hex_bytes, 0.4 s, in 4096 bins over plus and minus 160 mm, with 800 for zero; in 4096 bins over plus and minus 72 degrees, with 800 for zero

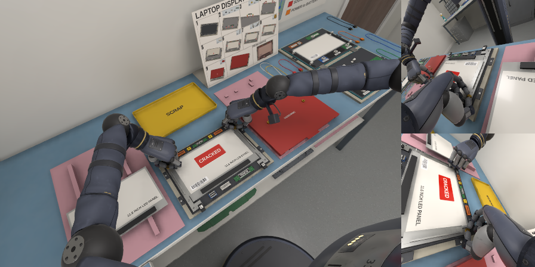R 93 633 468, -6 100 1, -100 -6 6, 0, tips 17 35 106, 19 57 108, 7 44 71, -10 40 63, -21 40 57. L -138 633 315, 5 100 -1, -99 6 13, 1, tips 18 -35 106, 19 -57 107, 7 -44 71, -10 -41 63, -21 -40 57. Base. Camera 634, -4 82 58, 100 5 0

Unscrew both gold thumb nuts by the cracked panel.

81081A7F68038384A9FFF80A81F7FA80A7D27EC8018017DB80180D7E77F780B7DB8018187FB8057C44A6FFF8008008008008008008008008008008007F4800800800800800800
